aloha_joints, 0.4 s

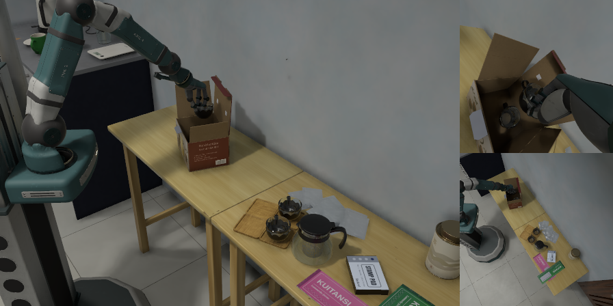R joints -41 21 113 7 -6, 469 371 219, 6 -4 -100, 70 72 2, 0, tips 15 39 124, 22 51 125, 4 55 125. Torso joints 612. Base. Camera 550 -1075 923, 2 85 -53, 100 -3 -1
[-0.716, 0.368, 1.980, 0.129, -0.107, 0.00, 0.015, 0.039, 0.124, 0.022, 0.051, 0.125, 0.004, 0.055, 0.125, 0.612, 0.000, 0.000, 0.000]

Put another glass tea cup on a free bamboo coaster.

[-0.553, 0.203, 2.123, 0.092, -0.111, 0.00, 0.018, 0.063, 0.112, 0.020, 0.034, 0.118, 0.004, 0.046, 0.121, 0.612, 0.000, 0.000, 0.000]
